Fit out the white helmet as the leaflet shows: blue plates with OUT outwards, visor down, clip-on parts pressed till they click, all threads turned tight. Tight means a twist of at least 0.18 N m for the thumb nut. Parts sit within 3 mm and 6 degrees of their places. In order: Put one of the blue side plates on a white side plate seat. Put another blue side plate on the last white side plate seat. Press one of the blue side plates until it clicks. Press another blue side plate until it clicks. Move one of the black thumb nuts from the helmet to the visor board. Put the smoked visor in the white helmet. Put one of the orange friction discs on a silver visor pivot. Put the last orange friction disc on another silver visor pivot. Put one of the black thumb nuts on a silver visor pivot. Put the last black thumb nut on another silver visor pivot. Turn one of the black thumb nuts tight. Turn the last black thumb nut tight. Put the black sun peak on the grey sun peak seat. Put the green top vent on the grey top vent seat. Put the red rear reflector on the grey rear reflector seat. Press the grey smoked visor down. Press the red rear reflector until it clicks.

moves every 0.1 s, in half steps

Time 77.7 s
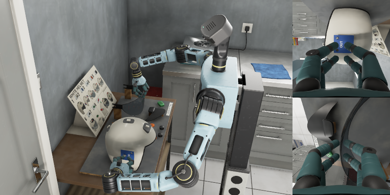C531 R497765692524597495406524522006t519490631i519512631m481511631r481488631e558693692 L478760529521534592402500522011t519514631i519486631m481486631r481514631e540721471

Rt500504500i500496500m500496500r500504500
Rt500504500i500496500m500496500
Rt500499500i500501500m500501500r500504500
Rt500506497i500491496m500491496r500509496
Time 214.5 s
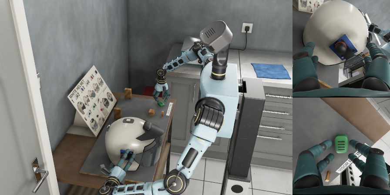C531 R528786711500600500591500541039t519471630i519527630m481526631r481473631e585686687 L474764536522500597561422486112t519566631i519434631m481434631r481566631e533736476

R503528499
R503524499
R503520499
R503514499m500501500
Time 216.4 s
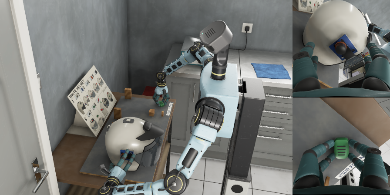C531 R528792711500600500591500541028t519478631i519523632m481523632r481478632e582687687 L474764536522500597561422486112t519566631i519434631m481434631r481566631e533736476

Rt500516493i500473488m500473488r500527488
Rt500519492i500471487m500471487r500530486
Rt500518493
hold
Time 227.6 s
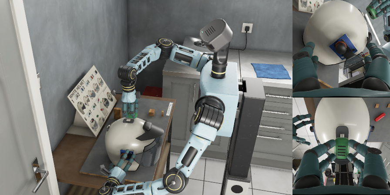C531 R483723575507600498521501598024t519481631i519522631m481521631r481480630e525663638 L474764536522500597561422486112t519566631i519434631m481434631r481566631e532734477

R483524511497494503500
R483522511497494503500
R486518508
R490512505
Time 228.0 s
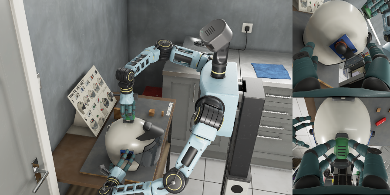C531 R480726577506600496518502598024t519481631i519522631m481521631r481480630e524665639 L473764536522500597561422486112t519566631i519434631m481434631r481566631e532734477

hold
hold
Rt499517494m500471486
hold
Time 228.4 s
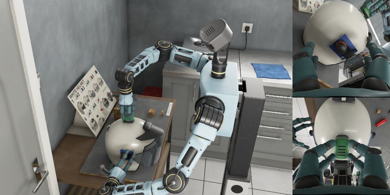C531 R479727577506600496518502598025t519481631i519522631m481521631r481480631e524666638 L474764536522500597561422486112t519566631i519434631m481434631r481566631e532734477

R503498503
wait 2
R504500501
R504502501498500499500
R504506501
R504508501
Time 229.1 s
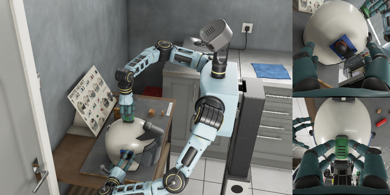C531 R480727577506600496518503598025t519481631i519522631m481521631r481479631e524666639 L474764536522500597561422486112t519566631i519434631m481434631r481566631e532734477

R503510503
R504510501
R504510501
R504508501
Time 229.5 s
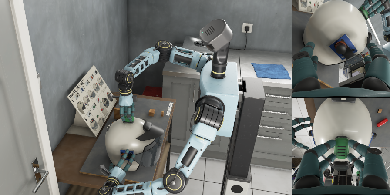C531 R479729577506600496518503598025t519481631i519522631m481521631r481479631e524667639 L473764536522500597561422486112t519566631i519434631m481434631r481566631e532734477

R504506501
R504504501
hold
R504502501
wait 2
R504504501
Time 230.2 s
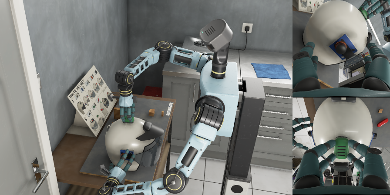C531 R479730577506600495518503598025t519481631i519522631m481521631r481479631e524667639 L474764536522500597561422486112t519566631i519434631m481434631r481566631e532734477

hold
R504508501
R506510502
R506514502
R506518502
R506522502
R506524502t500520492i500472488m500473488
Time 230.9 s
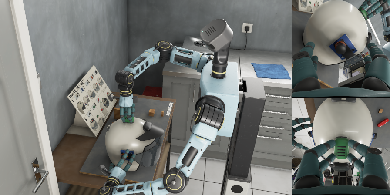C531 R480730577506600495518504598025t519481631i519522631m481521630r481479630e524667639 L474764536522500597561422486112t519566631i519434631m481434631r481566631e532734477

hold
R504524501
R506524502
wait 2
R506522502
R506520502
R506516502
R503510503500500500500
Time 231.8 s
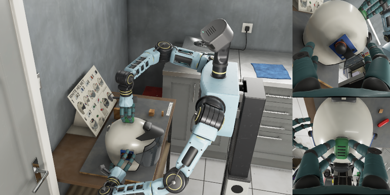C531 R480730577506600495518504598025t519481631i519522631m481521630r481479630e524668639 L474764536522500597561422486112t519566631i519434631m481434631r481566631e532734477

R503506503
R503502503
hold
R503500503
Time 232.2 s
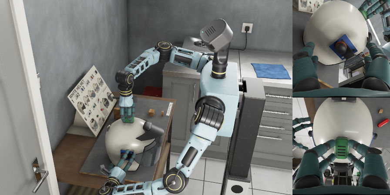C531 R480730577506600495518504598025t519481631i519522631m481521630r481480630e524668639 L474764536522500597561422486112t519566631i519434631m481434631r481566631e532735477

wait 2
Rt500515494i500478491m500479492r500521492
Rt500505498i500492498m500493498r500507498
Rt500499500i500501500m500501500r500499500
Rt500497500i500503500m500503500r500497500
Rt500496500i500505500m500505500r500496500
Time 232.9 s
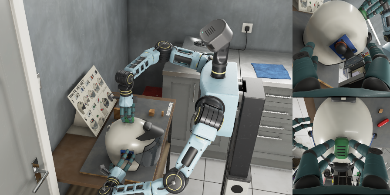C531 R480730577506600495518504598030t519478631i519524631m481524630r481476631e524667639 L474764536522500597561422486112t519566631i519434631m481434631r481566631e532734477

Rt500489500i500510500m500511500r500490500
Rt499489500i500507500m500508500r500489500
Rt499493500i500504500m500504500r500494500
Rt500499500r500499500
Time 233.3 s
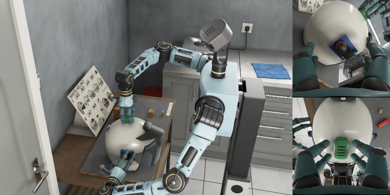C531 R480730577506600495518504598047t519468631i519531631m481531630r481468631e524667639 L473764536522500597561422486112t519566631i519434631m481434631r481566631e532734477

hold
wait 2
R504492501t500488500i500512500m500512500r500488500
R501486503497500501500t500487500i500513500
R499476508493500502500m500511500
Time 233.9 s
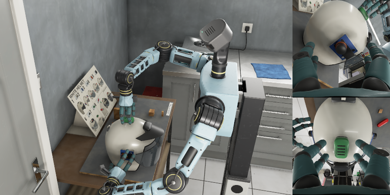C531 R479729577506600495518504598067t519458631i519541631m481540631r481459631e524667639 L473764536522500597561422486112t519566631i519434631m481434631r481566631e532734477

R495468519488498504500i500505500r500495500
R491468543478496509500
R485472569467492515500
R478490601457490525500
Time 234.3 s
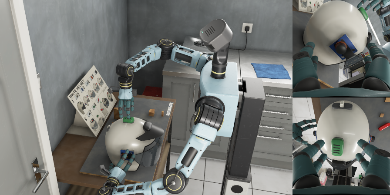C531 R477724583501598482515517597072t519456631i519544631m481544631r481456631e528667648 L473764535522500597561422486112t519566631i519434631m481434631r481566631e532734477

R475510625453488534500
R476536640458488544500
R481558646466488553500
R489578641478488560500e624562603
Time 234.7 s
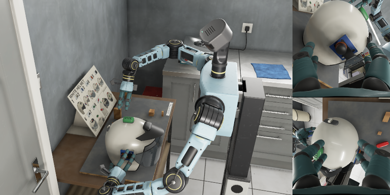C531 R472730604481589459501542591072t519456631i519544631m481544631r481456631e542676669 L474764536522500597561422486112t519566631i519434631m481434631r481566631e532734477

R496594633487488565500e627556585
R508604618498488570500
R515610605505488572500
R526610591512488572500
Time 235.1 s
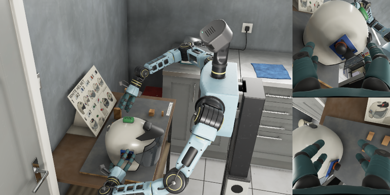C531 R472746623452575455479540589072t519456631i519544631m481544631r481456631e562685682 L474764536522500597561422486112t519566631i519434631m481434631r481566631e532735477

R536608577514488571500
R544600561517488570500
R551592546518488568500
R554584533517488564500e566564494
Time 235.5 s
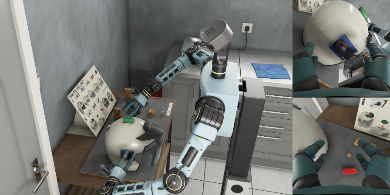C531 R477762633430557457461521590072t519456631i519544631m481544631r481456631e575692685 L474764536522500597561422486112t519566631i519434631m481434631r481566631e532735477

R555580524517488557500e559572490
R548572520514492548500e543564486
R539566514512494538500e523552485
R527554508506496524500e507540486
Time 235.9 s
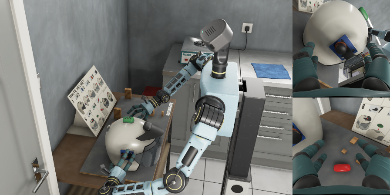C531 R484773636419540456453503588072t519456631i519544631m481544631r481456631e583701683 L474764536522500597561422486112t519566631i519434631m481434631r481566631e532735477

R516540504503498514500e498528489
R508524501
hold
hold
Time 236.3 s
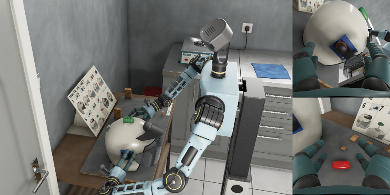C531 R485777636418537456453500588072t519456631i519544631m481544631r481456631e583705682 L474764536522500597561422486112t519566631i519434631m481434631r481566631e532734477

hold
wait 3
R499498496
hold
hold
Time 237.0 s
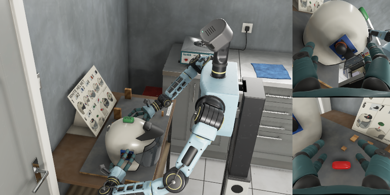C531 R485777636418537456453500588072t519456631i519544631m481544631r481456631e583705682 L474764536522500597561422486112t519566631i519434631m481434631r481566631e532734477

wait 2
R502506501
R504514501
R506526502
R506536500
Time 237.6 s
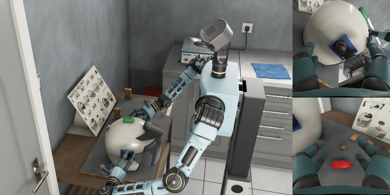C531 R485779636418537456453500588072t519456631i519544631m481544631r481456631e582706681 L474764536522500597561422486112t519566631i519434631m481434631r481566631e532734477

R508544501
R506546500
R506540502
R504532499
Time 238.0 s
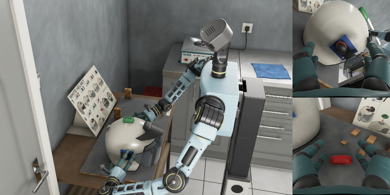C531 R486786637418537456453500588072t519456631i519544631m481544631r481456631e580710680 L474764536522500597561422486112t519566631i519434631m481434631r481566631e532734477

R504522499
R503514499
hold
hold
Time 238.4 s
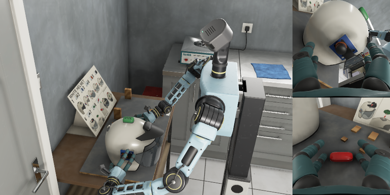C531 R486789637418537456453500588072t519456631i519544631m481544631r481456631e579711679 L474764536522500597561422486112t519566631i519434631m481434631r481566631e532734477

hold
hold
Rt500512500i500488500m500487500r500512500
hold
Rt500512500i500488500m500487500r500512500
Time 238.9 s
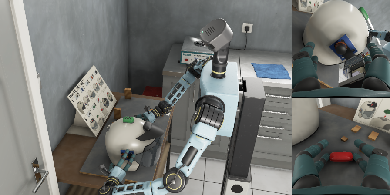C531 R486789637418537456453500588052t519466631i519535631m481536631r481464631e579711678 L474764536522500597561422486112t519566631i519434631m481434631r481566631e532734477

Rt500502500i500496500m500496500r500504500
Rt500507499i500488498m500485498r500515498
Rt500515496i500476493m500472493r500529493
Rt500520494i500469489m500464488r500537488
